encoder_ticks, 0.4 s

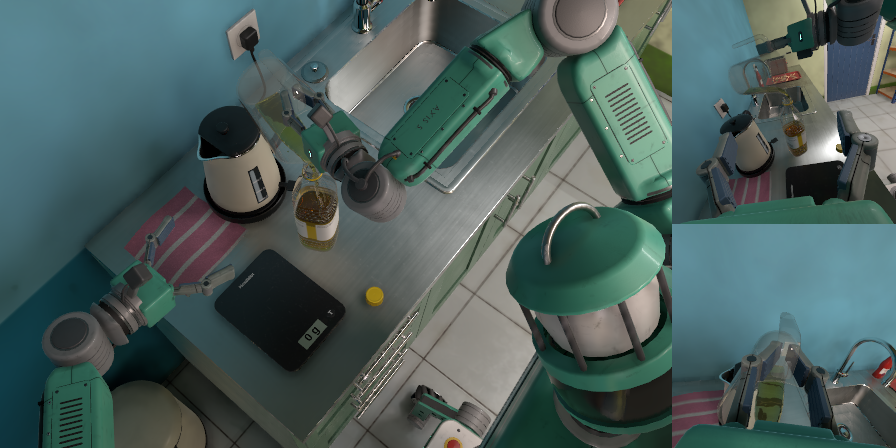R joints 128 19 58 114 -144 -95 118, 613 -164 425, 94 -34 -7, -35 -94 0, 8. L joints 107 37 64 79 13 -54 82, 593 91 354, -6 -98 -17, -100 6 0, 108. Torso joints 436. Base. Camera 184 277 1182, 29 -35 -89, -81 -59 -2
3510,2262,2705,3341,411,972,3393,8,3271,2464,2777,2952,2198,1431,2983,108,436,0,0,2048

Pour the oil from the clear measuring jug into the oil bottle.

3543,2230,2656,3356,408,967,3447,0,3272,2464,2777,2952,2198,1431,2984,108,435,0,0,2048
